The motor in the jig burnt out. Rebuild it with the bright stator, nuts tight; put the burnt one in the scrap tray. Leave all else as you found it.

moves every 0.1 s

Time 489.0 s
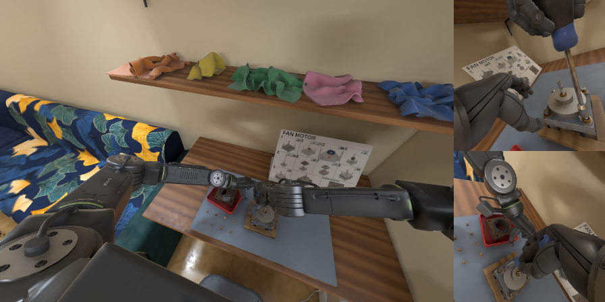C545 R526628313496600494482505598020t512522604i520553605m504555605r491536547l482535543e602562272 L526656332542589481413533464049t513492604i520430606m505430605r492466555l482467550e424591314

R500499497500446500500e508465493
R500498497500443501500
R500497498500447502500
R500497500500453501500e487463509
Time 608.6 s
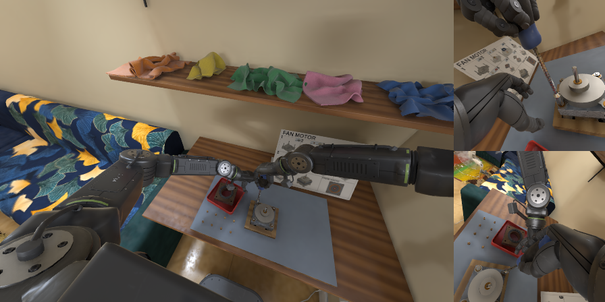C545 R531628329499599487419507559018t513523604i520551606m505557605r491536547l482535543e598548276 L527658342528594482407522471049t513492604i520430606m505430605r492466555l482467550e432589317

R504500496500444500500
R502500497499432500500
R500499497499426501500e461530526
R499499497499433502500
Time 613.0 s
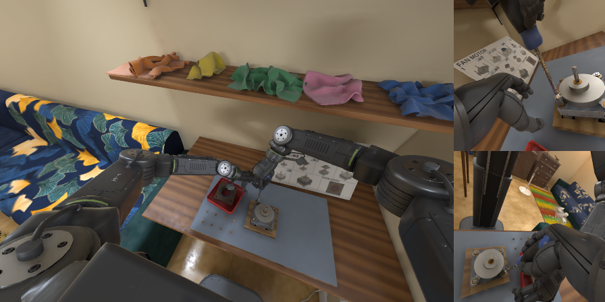C545 R533628328511599492413506451018t512522604i520550605m504556605r491536547l482535543e583562285 L527658342528594482407522470049t513492604i520430606m505430605r492466555l482467550e432589317

hold
hold
hold
R501499498
hold
R501499498
R501499498
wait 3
R500500499t501516495i499497499m500487494
R499502499t502522492i499494498m500485493e495500503
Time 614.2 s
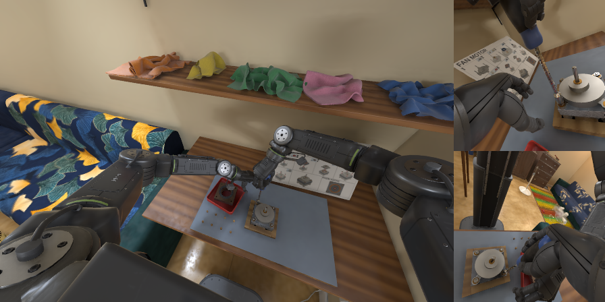C545 R533628328512599492413507451018t512523604i520550605m504556605r491536547l482535543e583562285 L527658342528594482407522471049t513492604i520430606m505430605r492466555l482467550e433589317

R499504499m500484493e495498502
R499505499500503500500e496497502
R500503499500519500500e511497494
R499502499500538500500
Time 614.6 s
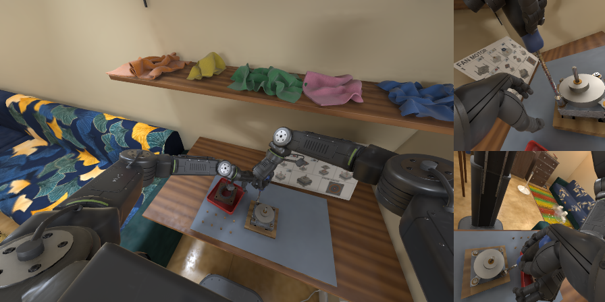C545 R533629329511599492411507456016t513523604i521549605m504556605r491536547l482535543e583561285 L527658342528594482407522471049t513492604i520430606m505430605r492466555l482467550e433589317

R500502499500553500500
R500502499500560500500
R500502499501562501500e531478480 Le501502500
R499502499501560501500
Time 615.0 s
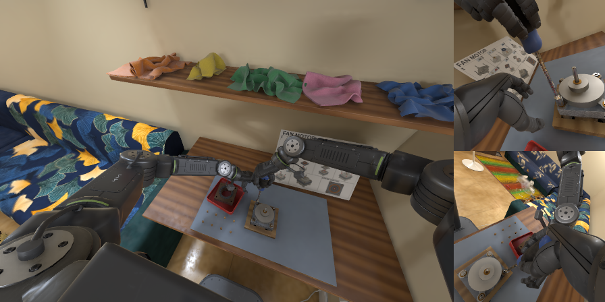C545 R532630329506599487402508515016t513524604i521549605m504556605r491536547l482535543e594557279 L527659342528594482407522471049t513492604i520430606m505430605r492466555l482467550e433589317

R499501499501543502500
R500501498500524502500
hold
hold
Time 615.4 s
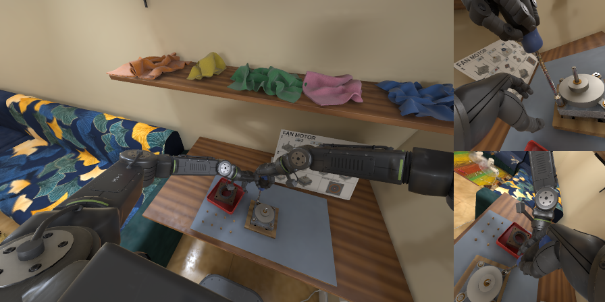C545 R532629329499599486414506550016t513524604i521548605m504556605r491536547l482535543e597549277 L527658342528594482407522471049t513492604i520430606m505430605r492466555l482467550e433589317

hold
hold
R499502499500516499500
R499502500500530499500t500521493i498497499m500484492e479461509
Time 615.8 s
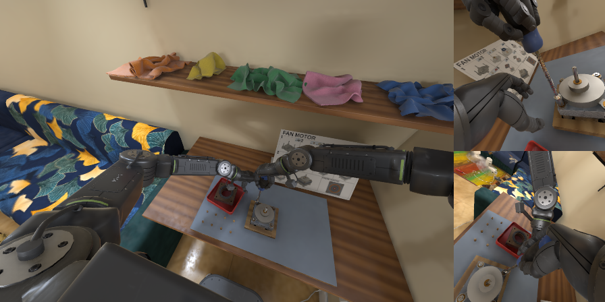C545 R532629329499599486416506554016t513524604i521548605m504556605r491536547l482535543e597548277 L527658342528594482407522471049t513492604i520430606m505430605r492466555l482467550e433589317

R499502500500533500500
R500501500501528500500e460451513
R500502499500521501500
R499502497499517501500
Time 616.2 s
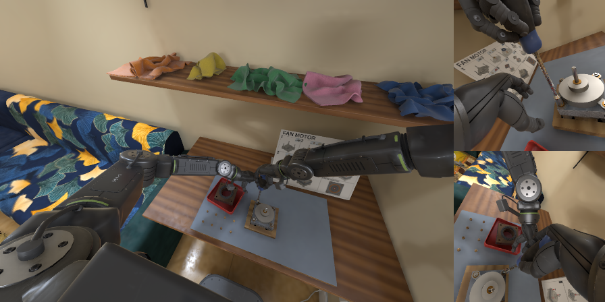C545 R531629330495599488438506578017t513523604i520549605m504556605r491536547l482535543e587533280 L528658342528594482407522471049t513492604i520430606m505430605r492466555l482467550e433589318

R500502497499516501500e517518495
R501501498500516500500
R503501500501513500500
hold
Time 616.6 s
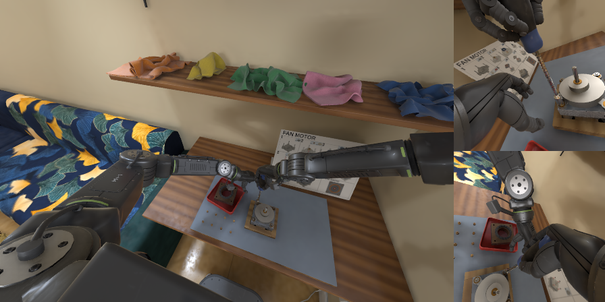C545 R531629330492599488452506587017t512524604i519549605m504556605r491536547l482535543e592538278 L527658342528594482407522471049t513492604i520430606m505430605r492466555l482467550e433589317

hold
hold
hold
hold
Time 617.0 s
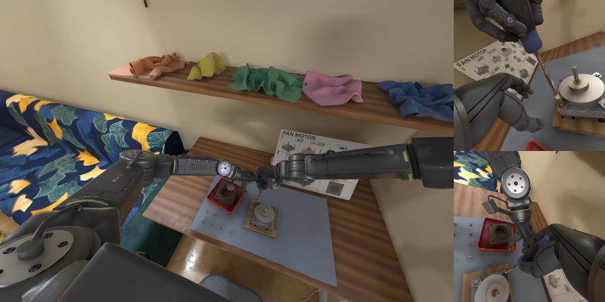C545 R531629330492599489455506589017t512523604i519549605m504556605r491536547l482535543e593539278 L527658342528594482407522471049t513492604i520430606m505430605r492466555l482467550e433589317

R500502498500515500500
R500502499500531500500
R501501500501544500500e508535500
R502501501501546500500
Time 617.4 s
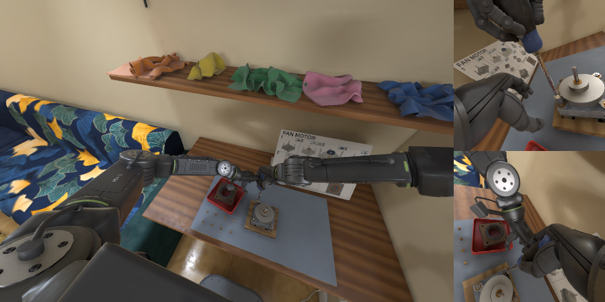C545 R531629330489599491478507597016t512524604i519549605m504556605r491536547l482535543e596545277 L527658342528594482407522471049t513492604i520430606m505430605r492466555l482467550e433589317

R501501501501535500500
hold
hold
hold
